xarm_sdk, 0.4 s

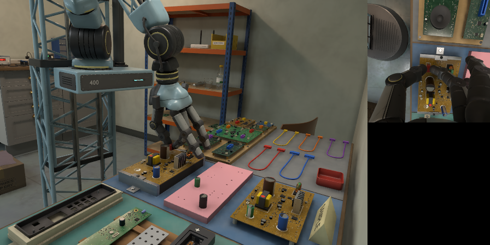R 564 -28 61, -2 16 -99, 98 20 2, 5, tips 0 -16 175, 30 96 176, 0 12 177, -30 106 172. Camera 1084 -544 315, -66 71 -26, 72 69 5
arm.set_servo_cartesian([563.7, -28.5, 61.0, 179.0, -9.1, 101.8])
arm.set_gripper_position(27)
arm.move_thumb(0.0, -16.1, 175.4)
arm.move_index(30.3, 96.2, 176.0)
arm.move_middle(0.0, 12.0, 177.2)
arm.move_ring(-30.3, 106.2, 171.5)

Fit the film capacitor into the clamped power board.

arm.set_servo_cartesian([563.7, -28.7, 54.9, 179.0, -9.1, 101.8])
arm.set_gripper_position(0)
arm.move_thumb(0.0, -8.5, 172.1)
arm.move_index(30.3, 95.8, 176.2)
arm.move_middle(0.0, 0.7, 172.5)
arm.move_ring(-30.3, 108.3, 170.5)
